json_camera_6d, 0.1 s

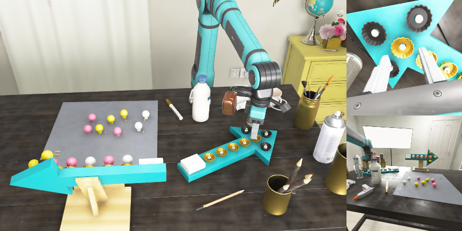R 289 54 1205, 0 80 60, -32 57 -76, 46. Camera 834, 0 -80 -60
{"arm": {"position": [0.289, 0.054, 1.205], "rotation": [0.948, 0.187, -0.256, -0.318, 0.569, -0.759], "gripper": 0.046}}

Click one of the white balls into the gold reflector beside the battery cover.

{"arm": {"position": [0.234, 0.028, 1.198], "rotation": [0.954, 0.178, -0.243, -0.301, 0.573, -0.763], "gripper": 0.040}}
